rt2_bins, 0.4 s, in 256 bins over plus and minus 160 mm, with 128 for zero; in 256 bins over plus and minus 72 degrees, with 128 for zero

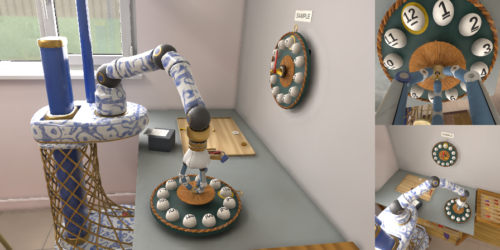R 397 -481 90, 1 0 -100, -66 -75 0, 25, tips 0 -19 146, 19 11 146, -18 11 146. Base. Camera 258 -1304 660, 11 92 -38, 99 -11 3

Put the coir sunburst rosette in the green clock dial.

0 128 128 108 128 128 128 236 128 128 128 128 128 128 128 128 128 128 128 128
